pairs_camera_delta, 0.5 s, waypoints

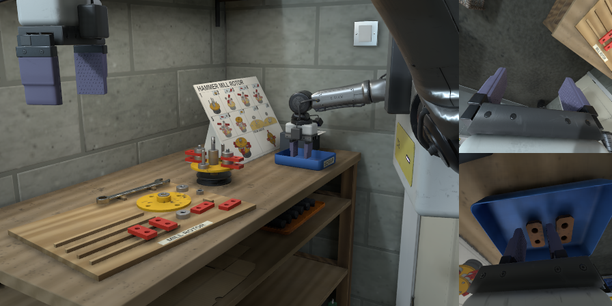R 240 2 1575, 2 97 23, 84 11 -53, 38. L -187 -75 550, 1 97 23, 21 -23 95, 94. Base. Camera 404, -1 -97 -23

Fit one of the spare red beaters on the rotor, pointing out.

R: position x=-30 y=-60 z=-59 rotation rx=-0.2 ry=-6.1 rz=-1.2 grip=+3 | L: position x=+0 y=+0 z=+0
